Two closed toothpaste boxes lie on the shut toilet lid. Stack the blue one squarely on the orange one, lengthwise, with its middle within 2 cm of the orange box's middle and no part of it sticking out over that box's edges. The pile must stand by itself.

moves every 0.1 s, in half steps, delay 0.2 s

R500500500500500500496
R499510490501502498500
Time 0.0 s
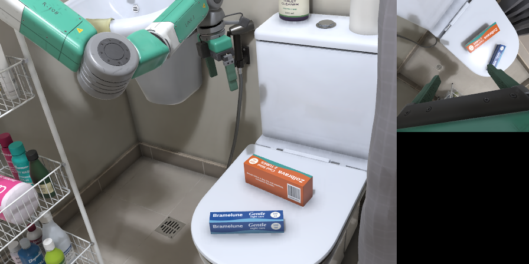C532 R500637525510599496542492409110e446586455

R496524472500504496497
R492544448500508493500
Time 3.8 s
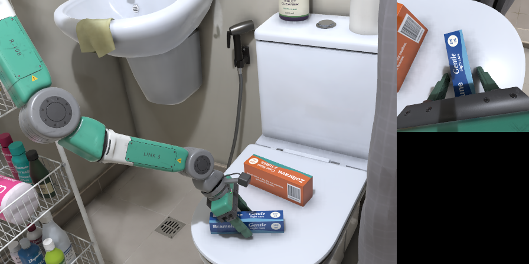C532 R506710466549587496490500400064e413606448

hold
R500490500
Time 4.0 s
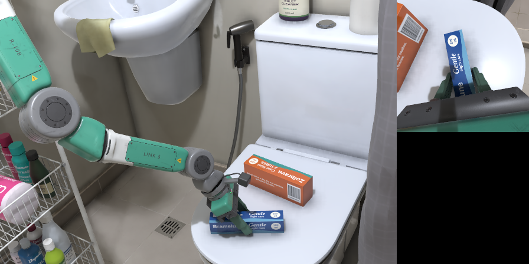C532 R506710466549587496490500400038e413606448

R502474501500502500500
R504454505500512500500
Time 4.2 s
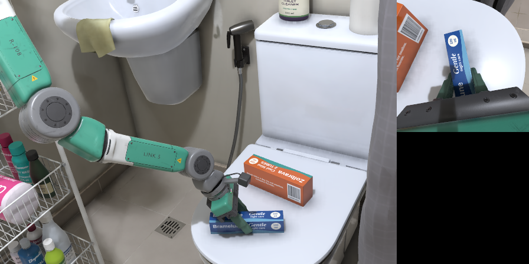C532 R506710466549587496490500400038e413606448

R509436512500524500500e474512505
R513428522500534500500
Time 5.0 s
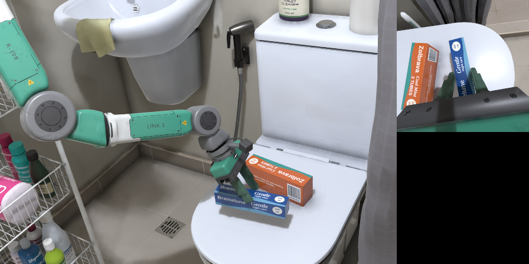C532 R511690474544588480456501410035e411608454

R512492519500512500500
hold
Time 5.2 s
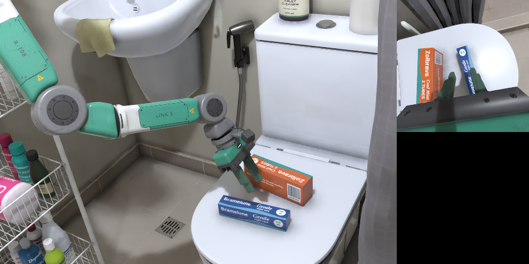C532 R513688477542588476448501414035e416608458

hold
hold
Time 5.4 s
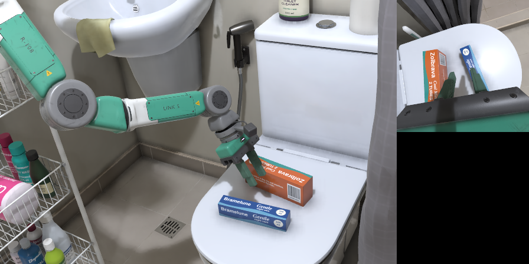C532 R515686481540587472441501419035e419607460

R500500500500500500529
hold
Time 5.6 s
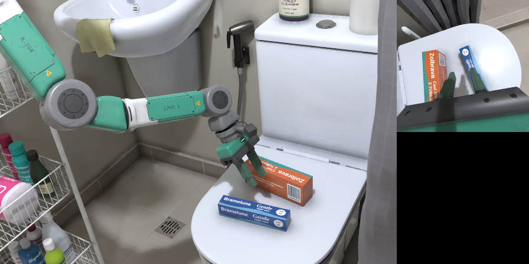C532 R515686480540587472441501419035e419607459

hold
hold
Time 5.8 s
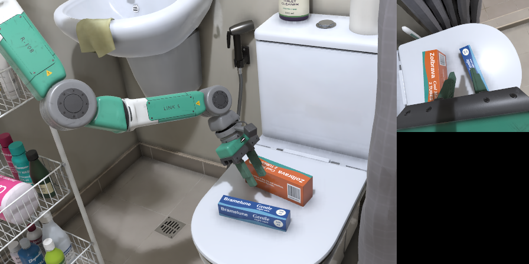C532 R515686481540587472441501419035e419607459

hold
R492508498500496500500
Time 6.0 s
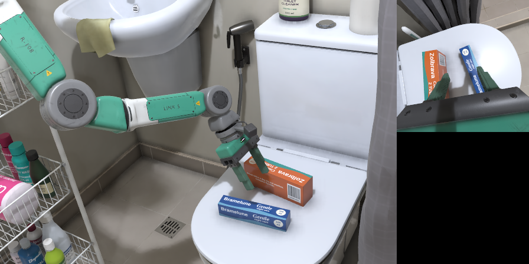C532 R515686480540587472441501419064e419607459

R478518494500492500500
R463540487500484500500
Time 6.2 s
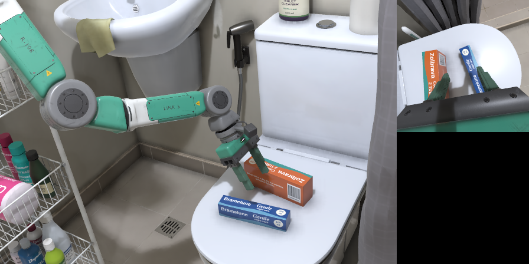C532 R515686480540587472441501419064e419607459

R459558482498476499500
R474570482498476499500
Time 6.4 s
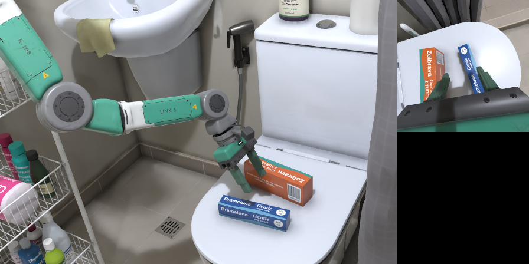C532 R512689480541587473444501417064e417608459

R495572481500486500500
R514564485500494500500
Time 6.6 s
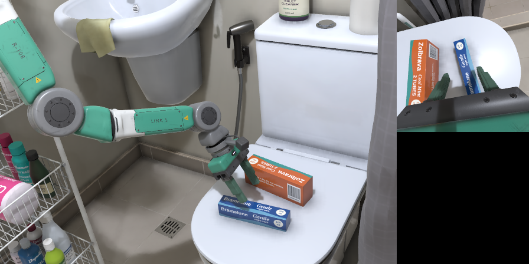C532 R508695478543587477452500412064e412610458

R520552486
R515538490
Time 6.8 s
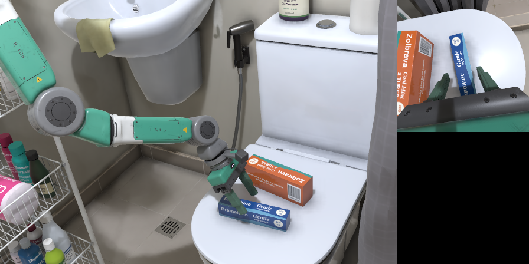C532 R509703476544587478456500410064e412609459

R511522493
R507512497
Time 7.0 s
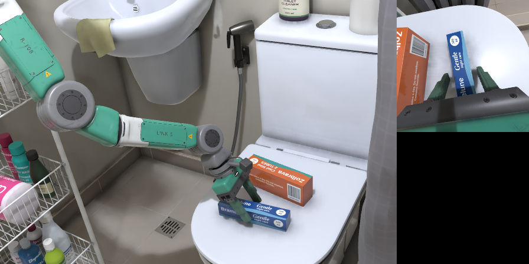C532 R510708475544587478456500410064e417608460

hold
hold
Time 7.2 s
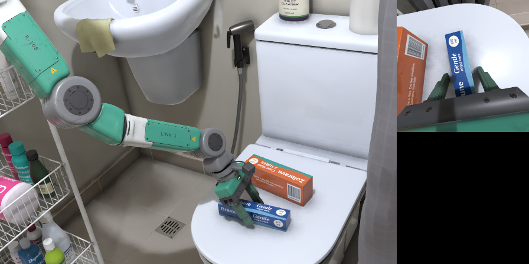C532 R511709474544587478456500410064e420607462

hold
R500500500500500500471
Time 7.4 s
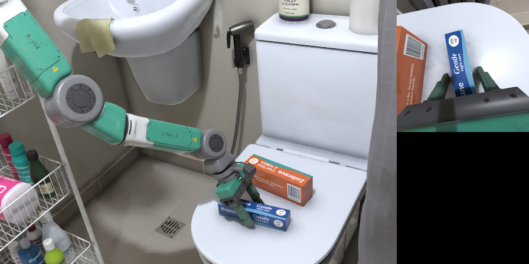C532 R512710474544587478456500410064e421607462

R500500500
hold
hold
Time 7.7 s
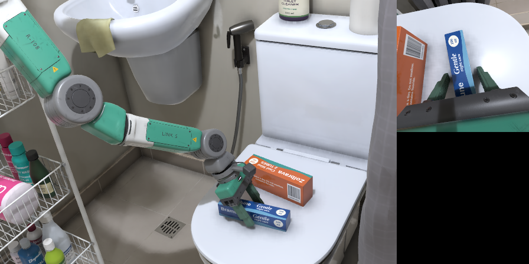C532 R512710474544587478456500410063e421607462

hold
R500486500
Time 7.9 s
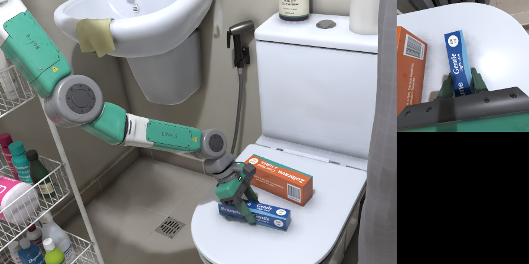C532 R512710474544587478456500410037e421607462

R500468500500502500500
R504442505500510500500
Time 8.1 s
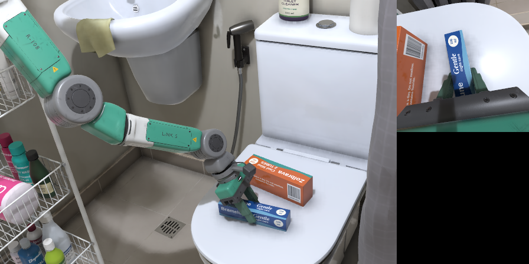C532 R512710474544587478456500410038e421607462

R508418514500520500500
R514408527500526500500
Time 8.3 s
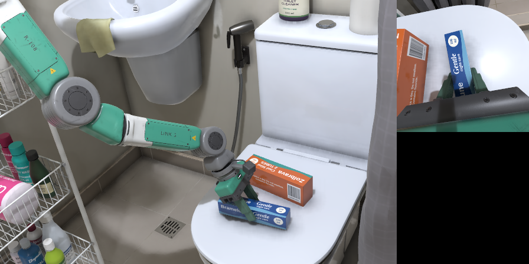C532 R512707474544587478455500410038e419607461

R519418535500526500500
R525440541500522500500
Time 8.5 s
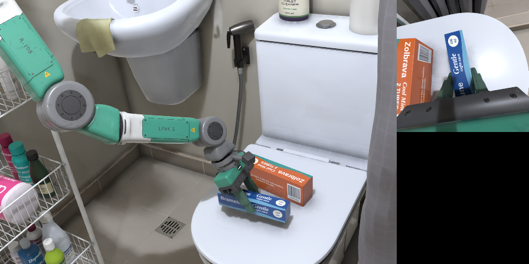C532 R512699475543587476450500413038e417608459

R525460543500518500500
R519480537500512500500
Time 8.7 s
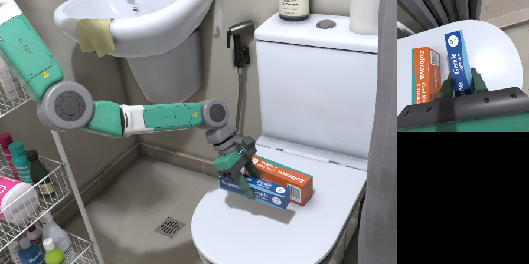C532 R514691478540587472442500418038e418607460

R514492527
R508498514500502500500
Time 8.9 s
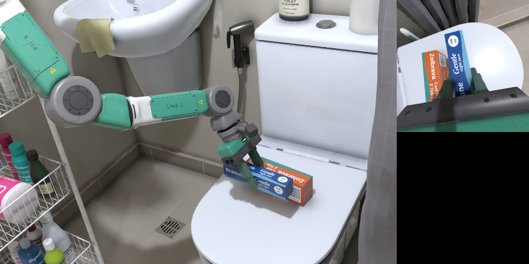C532 R516687483538587470437500422038e422606462

hold
R500500500
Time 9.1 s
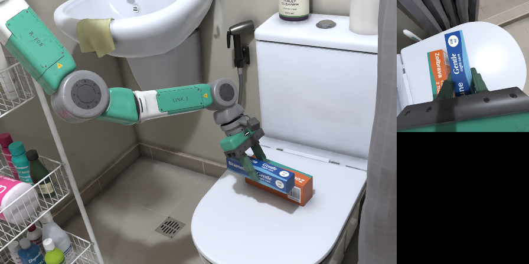C532 R518686485537587469435500424038e425605464

hold
hold
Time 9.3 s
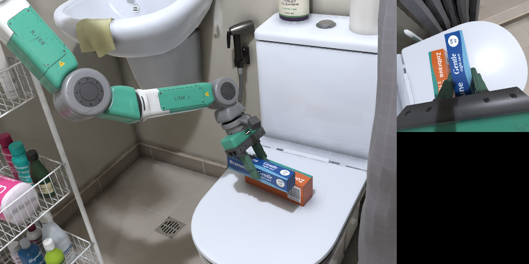C532 R518686486537587468435500424038e426604464

R512500514
R526502527
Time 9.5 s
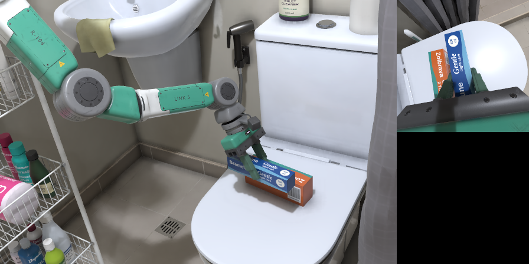C532 R518686486537587468435500424038e426605464

R539502544
R544504550
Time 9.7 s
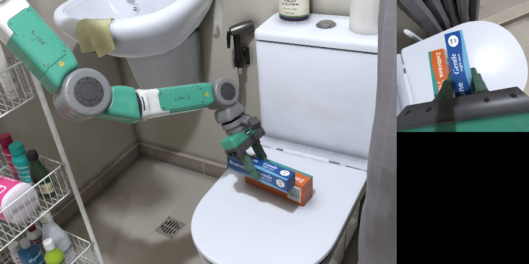C532 R518686486537587468435500424038e427604465

R542508551
R537510543
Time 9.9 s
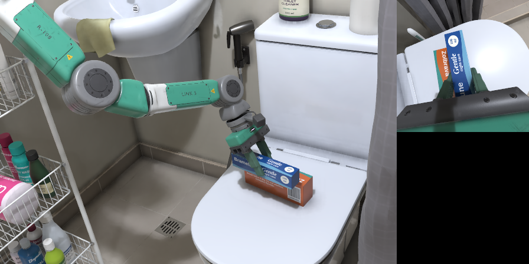C532 R523686491537587468435500424038e432602468

R523518528
R515522518
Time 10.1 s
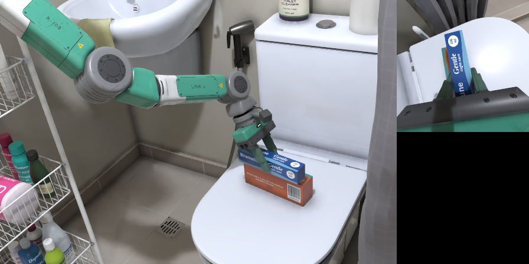C532 R527687496537587468435500424038e438598475

R508520507
R502514504
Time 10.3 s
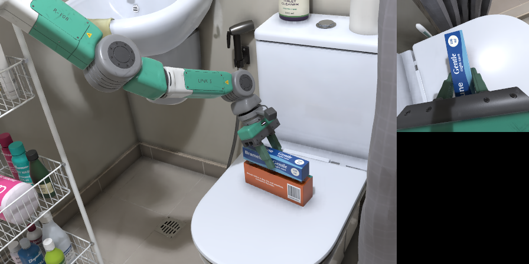C532 R530689499537587468435500424038e442595481

hold
hold
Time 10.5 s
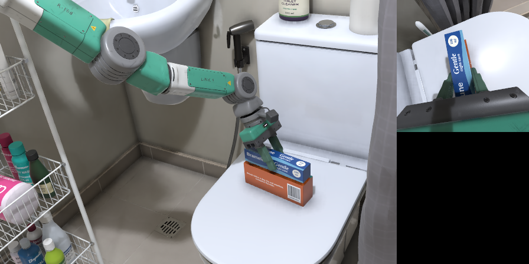C532 R531691501537587468435500424038e444593486

hold
R500500500500500500526
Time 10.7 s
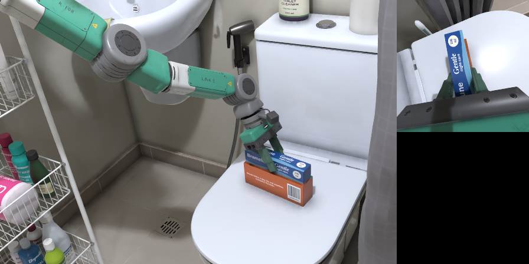C532 R531692500537587468435500424038e444593487

hold
hold
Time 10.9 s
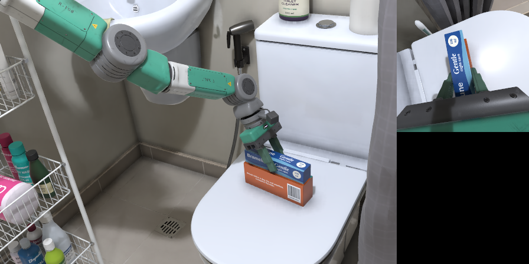C532 R531692500537587468435501424038e444593487

hold
R498500499500500500513
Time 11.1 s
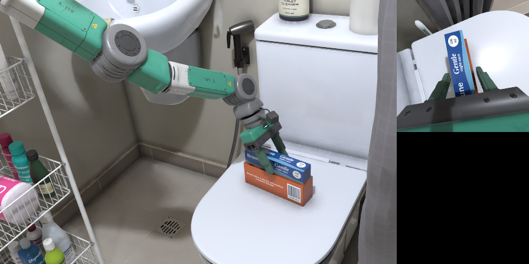C532 R531692500537587468435501424064e444593487

R495488504
R488472509500500500514
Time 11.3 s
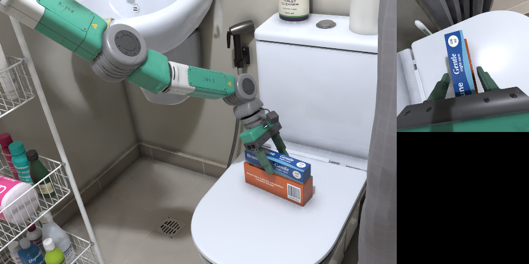C532 R531692500537587468435501424074e444593487

R480448518
R472428523500500500513
